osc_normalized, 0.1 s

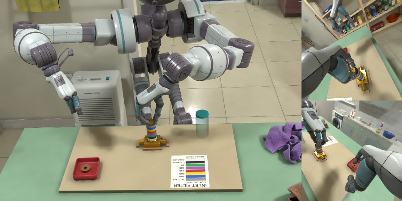R 734 -469 201, -3 22 -97, 98 18 1, 30, tips 24 24 133, 25 93 135, 8 54 93. L 807 -192 148, 0 0 -100, 0 100 0, 16, tips 22 -39 153, 34 -77 154, 9 -75 154. Camera 2145 -396 1103, -83 13 -54, 20 98 -8

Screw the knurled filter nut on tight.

[-0.001, 0.000, 0.000, 0.000, 0.000, 0.000, 0.50, 0.000, 0.000, 0.000, 0.000, 0.000, 0.000, 0.000, 0.000, 0.000, -0.001, 0.000, 0.002, 0.000, 0.000, -0.129, 0.71, -0.004, 0.008, 0.001, 0.000, 0.000, 0.000, 0.000, 0.000, 0.000]
